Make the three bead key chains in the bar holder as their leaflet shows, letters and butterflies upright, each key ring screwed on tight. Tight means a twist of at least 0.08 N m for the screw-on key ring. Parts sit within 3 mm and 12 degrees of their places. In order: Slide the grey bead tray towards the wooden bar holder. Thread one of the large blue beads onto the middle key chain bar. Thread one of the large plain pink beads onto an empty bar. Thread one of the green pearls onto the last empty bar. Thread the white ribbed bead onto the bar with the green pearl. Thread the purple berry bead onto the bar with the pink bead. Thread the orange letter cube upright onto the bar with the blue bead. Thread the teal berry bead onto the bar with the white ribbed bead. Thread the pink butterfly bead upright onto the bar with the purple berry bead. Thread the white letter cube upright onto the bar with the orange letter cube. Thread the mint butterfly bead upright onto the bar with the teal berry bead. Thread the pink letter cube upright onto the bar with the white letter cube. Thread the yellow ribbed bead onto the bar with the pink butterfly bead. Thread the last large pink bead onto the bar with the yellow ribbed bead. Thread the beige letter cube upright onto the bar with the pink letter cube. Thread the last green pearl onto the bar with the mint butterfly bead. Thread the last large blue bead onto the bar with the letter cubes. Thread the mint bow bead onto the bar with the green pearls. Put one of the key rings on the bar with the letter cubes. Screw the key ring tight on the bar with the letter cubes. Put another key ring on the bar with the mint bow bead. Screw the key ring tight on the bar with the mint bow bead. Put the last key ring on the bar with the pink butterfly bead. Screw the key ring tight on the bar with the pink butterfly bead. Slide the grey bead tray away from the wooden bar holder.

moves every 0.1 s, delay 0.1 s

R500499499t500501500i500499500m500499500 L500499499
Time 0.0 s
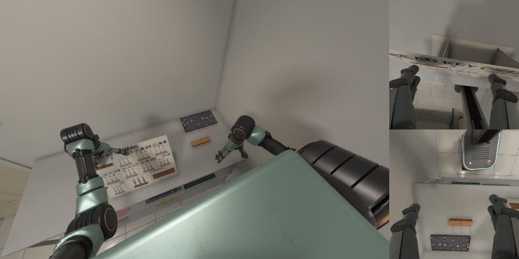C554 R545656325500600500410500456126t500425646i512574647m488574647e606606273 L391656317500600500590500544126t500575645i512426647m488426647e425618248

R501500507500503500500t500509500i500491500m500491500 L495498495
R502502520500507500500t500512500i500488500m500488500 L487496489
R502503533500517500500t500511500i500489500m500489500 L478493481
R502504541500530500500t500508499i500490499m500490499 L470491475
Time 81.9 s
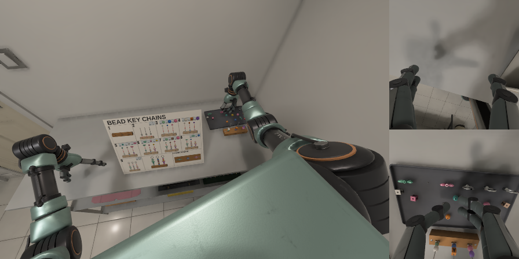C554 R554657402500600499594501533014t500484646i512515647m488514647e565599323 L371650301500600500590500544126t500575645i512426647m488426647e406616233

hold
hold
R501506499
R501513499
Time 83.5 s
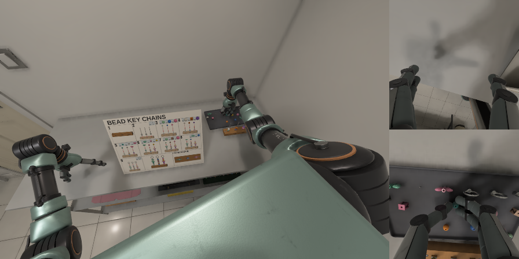C554 R554664402500600500595500532003t500489646i512510648m488509647e563600323 L371650301500600500590500544126t500575645i512426647m488426647e406616233

Rt500503498i500497498
hold
Ri500498498
hold
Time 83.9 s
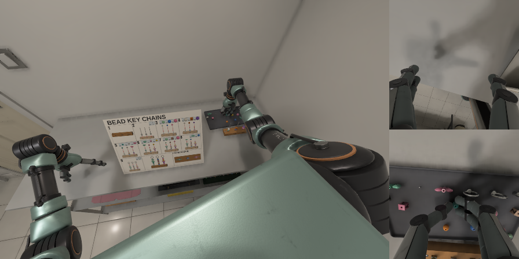C554 R554664402500600500595500532003t500489646i512510647m488509647e563600323 L371650301500600500590500544126t500575645i512426647m488426647e406616233

hold
hold
hold
hold
R500497499
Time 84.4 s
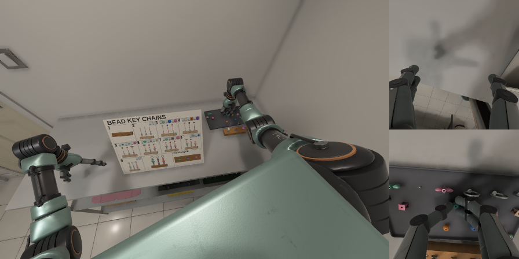C554 R554664402500600500595500532003t500489646i512510647m488509647e563600323 L371650301500600500590500544126t500575645i512426647m488426647e406616233

R500489499
R500481499
R500486499
R500494498
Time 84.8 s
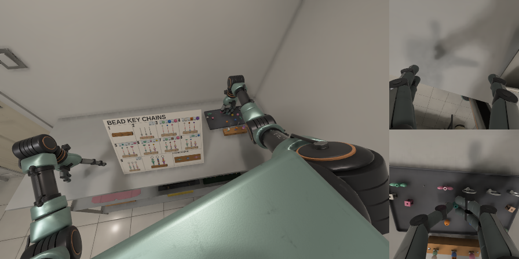C554 R554659402500600500595500532003t500489646i512510647m488509647e564600323 L371650301500600500590500544126t500575645i512426647m488426647e406616233

hold
hold
R500490489500497500500
R499479477500492500500
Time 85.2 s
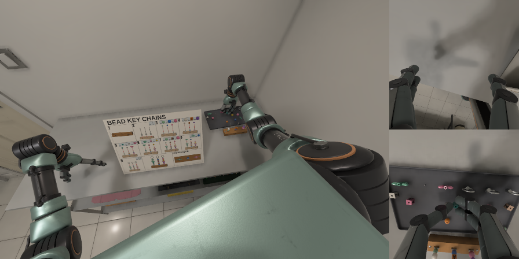C554 R554659402500600500594500533003t500489646i512510647m488509647e564600323 L371650301500600500590500544126t500575645i512426647m488426647e406616233

R499471466500484500500
R499466459500477501500
R499464454499473500500
R498464452499472500500
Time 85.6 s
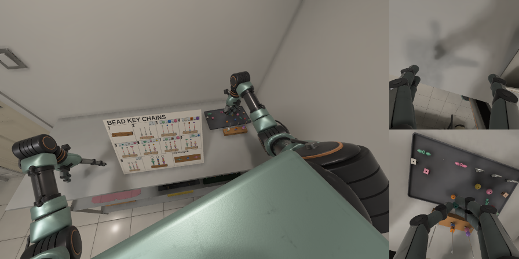C554 R553646387500600501583499556003t500489646i512510647m488509647e576605314 L371650301500600500590500544126t500575645i512426647m488426647e406616233

R498469454499475500500
R499478460499482500500
R499492472498490501500
R500506486498496501500
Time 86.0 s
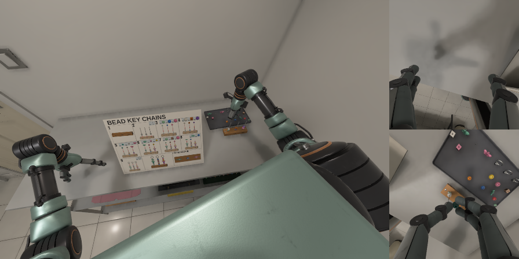C554 R552635369501600501561498580003t500489646i512510647m488509647e591603306 L371650301500600500590500544126t500575645i512426647m488426647e406616234

R500508495
hold
hold
hold
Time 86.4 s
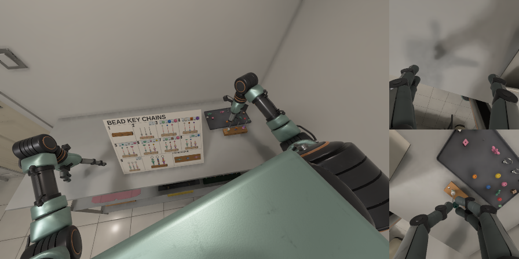C554 R552637367500600500559500581003t500489646i512510647m488509647e594602303 L371650301500600500590500544126t500575645i512426647m488426647e406616233

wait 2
R498502497
R496504496
R496505496
R499504498
